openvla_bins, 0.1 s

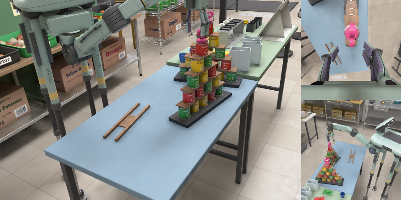R 192 -292 1272, 8 87 48, 72 28 -63, 70. Base. Camera 769, -8 -87 -48

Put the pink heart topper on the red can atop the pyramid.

115 135 119 128 128 128 148 128 128 128
